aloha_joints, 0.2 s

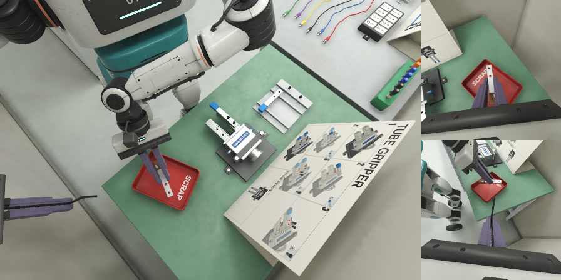R joints 77 91 -76 103 -58 76 -65, 404 -364 141, 16 55 -82, 96 -28 0, 4. L joints 100 -14 -109 94 -117 77 109, 442 -142 70, 57 -6 -82, -10 -99 0, 15. Torso joints 358. Base. Camera 605 -102 703, -28 20 -94, 51 86 3
[1.747, -0.240, -1.897, 1.636, -2.036, 1.351, 1.903, 0.12, 1.352, 1.583, -1.319, 1.800, -1.016, 1.322, -1.132, 0.03, 0.358, 0.000, 0.000, 0.000]

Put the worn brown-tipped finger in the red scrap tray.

[1.709, -0.247, -1.937, 1.630, -2.076, 1.332, 1.929, 0.00, 1.352, 1.583, -1.319, 1.800, -1.015, 1.322, -1.133, 0.00, 0.358, 0.000, 0.000, 0.000]
